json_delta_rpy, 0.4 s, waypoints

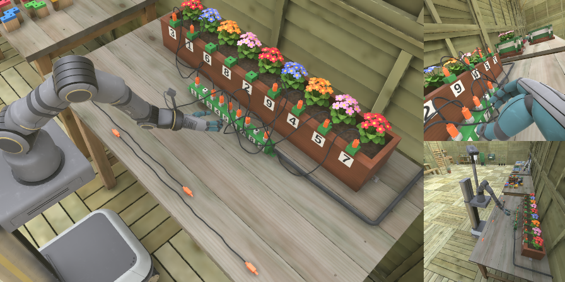R 563 -203 106, 90 8 -43, 10 -100 1, 39, tips 12 13 105, 18 65 105, 3 65 106. Base. Camera 21 -801 1035, 40 45 -79, 75 -66 0

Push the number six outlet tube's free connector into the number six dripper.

{"arm": {"position": {"x": -56.9, "y": 114.2, "z": 1.9}, "rotation": {"roll": 0.2, "pitch": 21.5, "yaw": 19.1}, "thumb": {"thumb_x": 0.0, "thumb_y": -0.3, "thumb_z": 0.1}, "index": {"index_x": -0.3, "index_y": 1.0, "index_z": -0.3}, "middle": {"middle_x": -0.1, "middle_y": 0.4, "middle_z": -0.3}}, "base": {"forward": 0.1, "left": -0.1, "turn_left": 0.0}}
